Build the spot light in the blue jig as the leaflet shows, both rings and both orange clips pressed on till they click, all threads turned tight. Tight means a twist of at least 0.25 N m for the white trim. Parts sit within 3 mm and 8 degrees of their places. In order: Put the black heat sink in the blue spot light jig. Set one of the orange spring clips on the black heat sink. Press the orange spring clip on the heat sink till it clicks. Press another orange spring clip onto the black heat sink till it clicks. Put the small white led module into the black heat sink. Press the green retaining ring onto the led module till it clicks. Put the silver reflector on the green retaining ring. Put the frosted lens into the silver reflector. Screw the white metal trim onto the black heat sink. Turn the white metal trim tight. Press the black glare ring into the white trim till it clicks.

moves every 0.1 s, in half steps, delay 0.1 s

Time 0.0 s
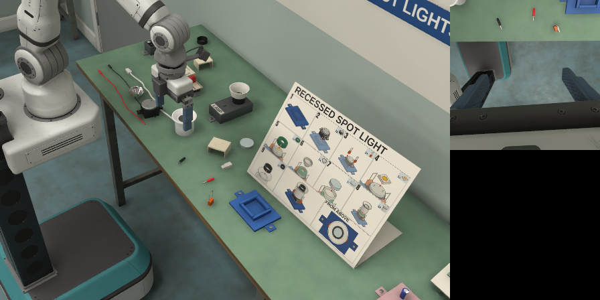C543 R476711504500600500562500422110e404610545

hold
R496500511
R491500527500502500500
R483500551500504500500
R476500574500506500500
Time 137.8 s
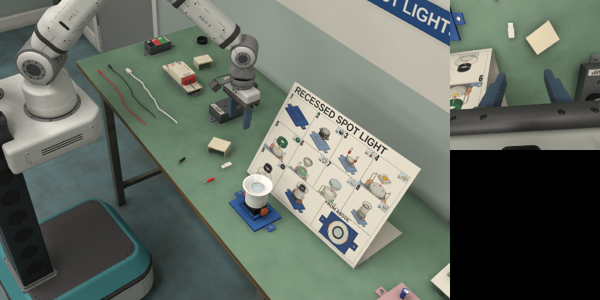C543 R519744544500600500439500580056e444629552

R475500629502458501500
R475500629502458501500
R474498630502458501500
R472498630500458500500
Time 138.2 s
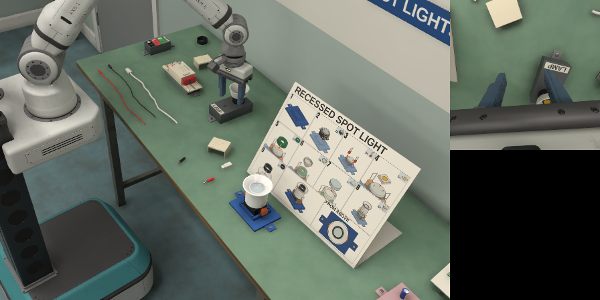C543 R514744571500600500418500557056e441626564

R473500628500458500500
R473500628502460501500
R475500629502460501500
R475500629502458501500
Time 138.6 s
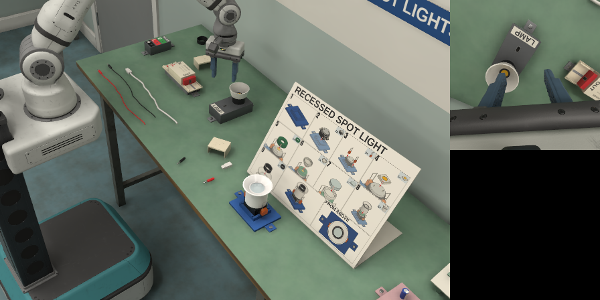C543 R508744599500600500404500530056e438626577

R474498630502458501500
R475498629500458500500
R475500629500458500500
R475500629502458501500
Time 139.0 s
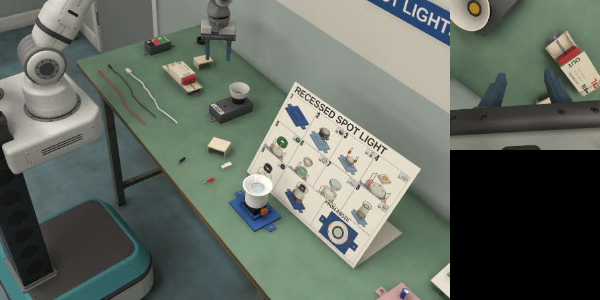C543 R502744626500600500400500499056e436629590

R473500628502460501500
R473498628502460501500
R474498630500462500500
R474500630500464500500
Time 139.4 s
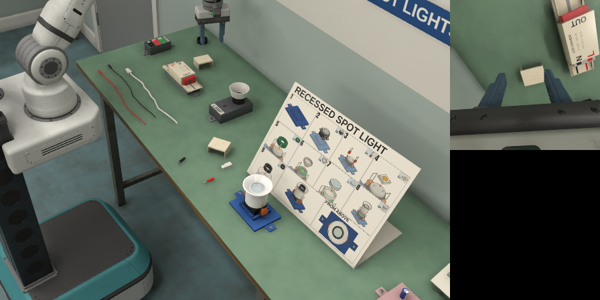C543 R496744657500600500406500466056e435637607

R474500630502470501500
R475500629503476499500
R475504627503482499500
R475512620500488500500
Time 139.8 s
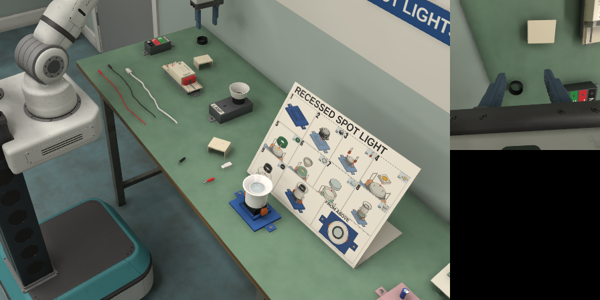C543 R491744684500600500415500447056e434649622

R482536595500494500500
R487556565
R493556534
R498540512
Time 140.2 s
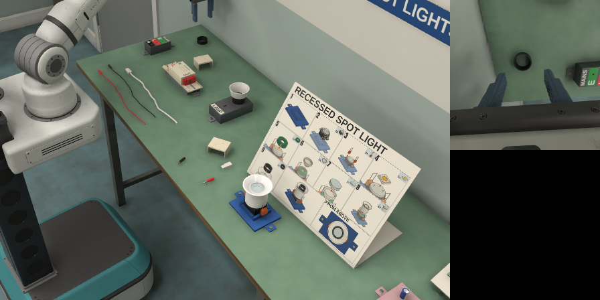C543 R487751701500600499417500444056e434662631

R501520503
R501508498
hold
hold
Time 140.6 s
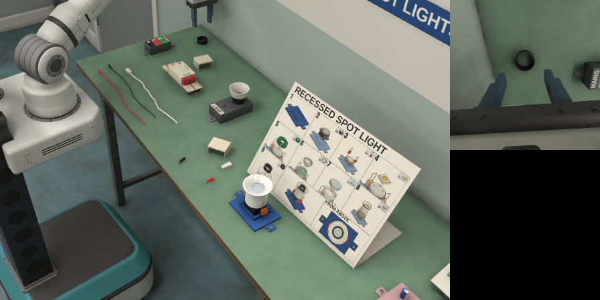C543 R487756703500600500417500444056e434665633

hold
hold
R500518500
R502540501
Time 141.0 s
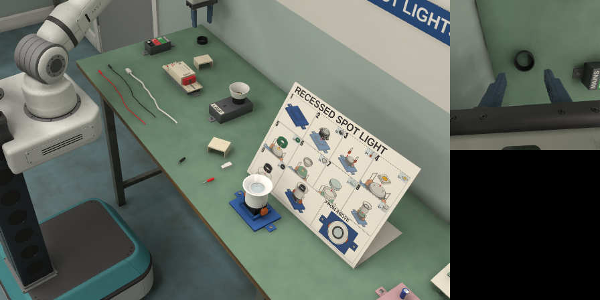C543 R487756703500600500417500444056e434665632

R504562501
R504566501
R500556500
R500540500
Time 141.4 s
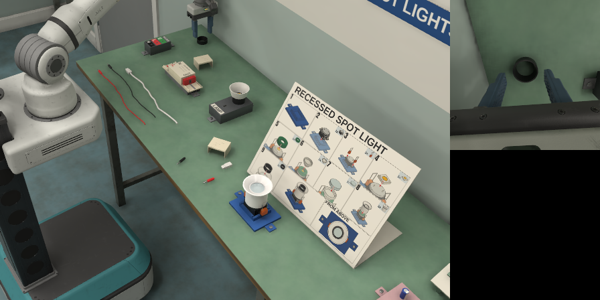C543 R487770703500600500417500444056e436673635

R500520500
hold
R500500500
R500500500500500500460
R500500500500500500460
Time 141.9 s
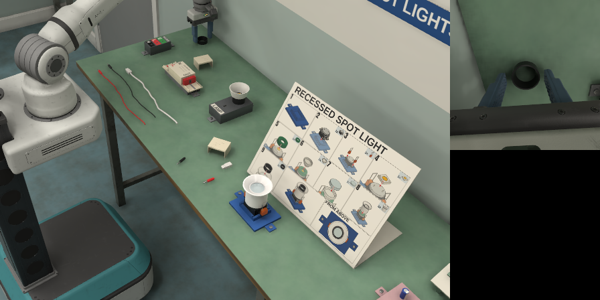C543 R487773703500600500417500444056e437675635

R500498500500500500460
hold
R498498499500500500460
R498500499500500500490
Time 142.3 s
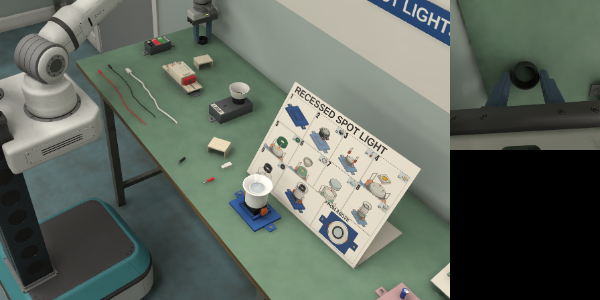C543 R487773703500600500417500444042e437675635

R500500500500500500490
R500500500500500500490
hold
hold
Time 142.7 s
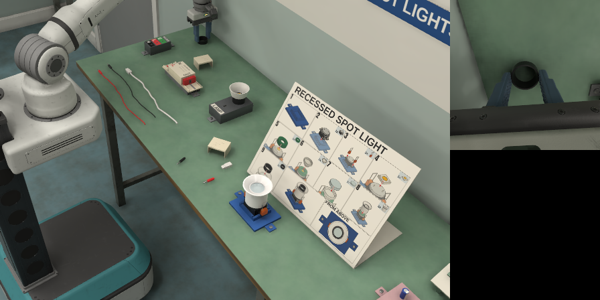C543 R487773703500600500417500444041e437675635

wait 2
R501480498
R501458498
R501428498
R500408494
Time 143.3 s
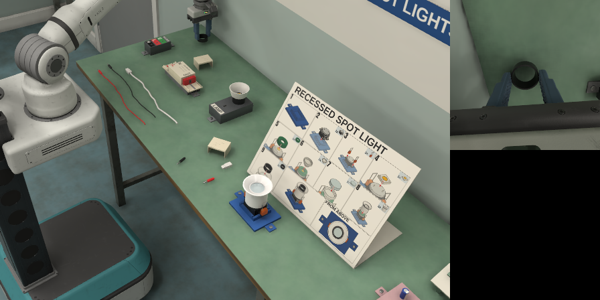C543 R487769703500600500417500444041e436672635

R504392476
R508390450
R514412418
R520442393
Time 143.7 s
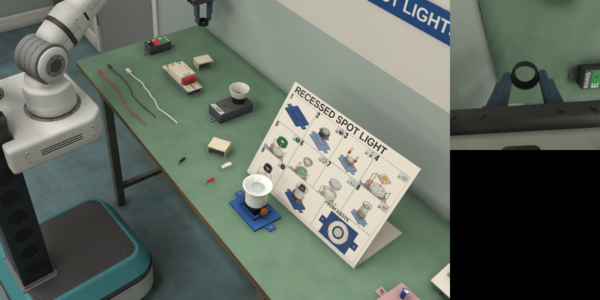C543 R488748698501600500417501444041e434658628

R525472378
R525488373
R523498371
R525500371
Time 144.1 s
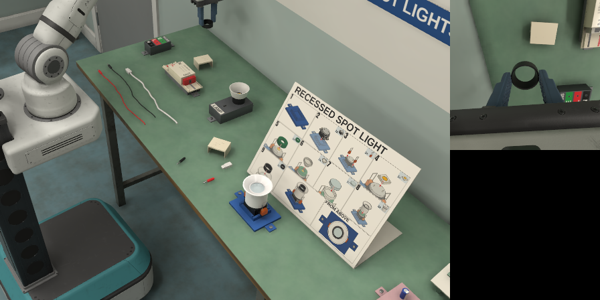C543 R494740671500600501417501444041e434638610

R525500371
R525500371
R525500371
R525500371
